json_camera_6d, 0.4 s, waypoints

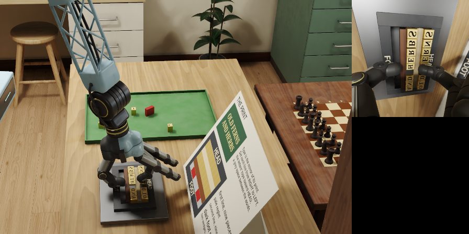R -122 181 1527, 16 82 56, 98 -20 2, 32, tips 0 -30 158, 30 125 157, 0 25 160, -30 123 158. Camera 1030, 3 -84 -55
{"arm": {"position": [-0.122, 0.181, 1.527], "rotation": [-0.128, -0.541, 0.831, 0.979, -0.204, 0.018], "gripper": 0.032, "thumb": [0.000, -0.030, 0.158], "index": [0.030, 0.125, 0.157], "middle": [0.000, 0.025, 0.160], "ring": [-0.030, 0.123, 0.158]}}

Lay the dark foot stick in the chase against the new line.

{"arm": {"position": [-0.126, 0.170, 1.520], "rotation": [-0.127, -0.541, 0.832, 0.979, -0.205, 0.016], "gripper": 0.029, "thumb": [0.000, -0.027, 0.158], "index": [0.030, 0.125, 0.157], "middle": [0.000, 0.025, 0.160], "ring": [-0.030, 0.124, 0.157]}}
